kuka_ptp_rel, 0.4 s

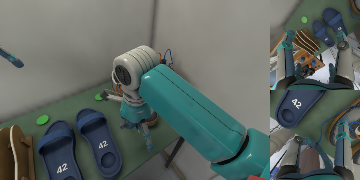R joints -4 -9 -14 106 -10 -104 107, 311 -173 105, 0 0 -100, -13 -99 0, 0, tips 0 -6 112, 83 0 119, 0 7 112, -84 0 118. L joints 74 30 -69 84 -101 89 -23, 479 88 312, 0 0 -100, 0 -100 0, 126, tips 0 73 123, 73 0 123, 0 -73 123, -73 0 123. Torso joints 665. Base. Head -36 44. Camera 142 -48 463, 58 -42 -70, -59 -81 0

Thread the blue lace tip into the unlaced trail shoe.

R: PTP_REL {A1 0.21, A2 0.28, A3 -0.12, A4 -0.13, A5 0.34, A6 -0.07, A7 -0.70}
R: GRIP(0.0)
